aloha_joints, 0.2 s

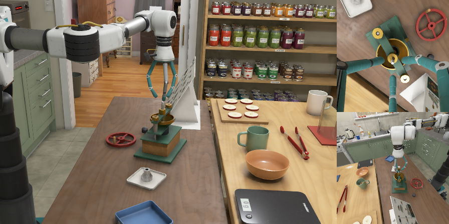R joints 88 21 -82 81 87 -97 -36, 657 -58 241, 0 0 -100, -11 99 0, 41, tips 0 -27 200, 23 14 200, -23 13 200. Torso joints 474. Base. Camera 564 -1395 700, 8 93 -37, 100 -8 3
[1.538, 0.370, -1.437, 1.421, 1.518, -1.686, -0.636, 0.23, 0.000, -0.027, 0.200, 0.023, 0.014, 0.200, -0.023, 0.013, 0.200, 0.474, 0.000, 0.000, 0.000]

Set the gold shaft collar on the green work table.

[1.512, 0.370, -1.447, 1.419, 1.498, -1.664, -0.640, 0.24, 0.000, -0.027, 0.200, 0.024, 0.014, 0.200, -0.023, 0.013, 0.199, 0.474, 0.000, 0.000, 0.000]
